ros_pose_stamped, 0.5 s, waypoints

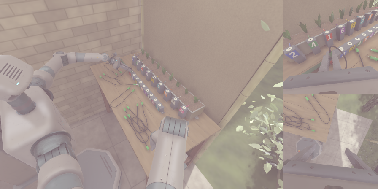R 404 -446 259, 0 0 -100, 0 -100 0, 128. L 776 394 68, 68 -48 -55, -58 -82 -1, 12. Base. Camera 213 -559 885, 40 56 -73, 80 -60 -1
right_pose: {position: {x: 0.4041, y: -0.4458, z: 0.2593}, orientation: {x: -1.000, y: 0.000, z: 0.000, w: 0.001}}
right_gripper: {position: 0.1280}
left_pose: {position: {x: 0.7759, y: 0.3941, z: 0.0677}, orientation: {x: 0.838, y: -0.270, z: 0.454, w: 0.140}}
left_gripper: {position: 0.0120}
base: {forward: 0.0000, left: 0.0000, turn_left: 0.000}

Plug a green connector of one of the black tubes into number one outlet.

right_pose: {position: {x: 0.4062, y: -0.4446, z: 0.2593}, orientation: {x: -1.000, y: 0.000, z: 0.001, w: 0.001}}
left_pose: {position: {x: 0.7747, y: 0.3953, z: 0.0692}, orientation: {x: 0.841, y: -0.269, z: 0.449, w: 0.140}}
left_gripper: {position: 0.0310}
base: {forward: 0.0000, left: 0.0001, turn_left: 0.000}
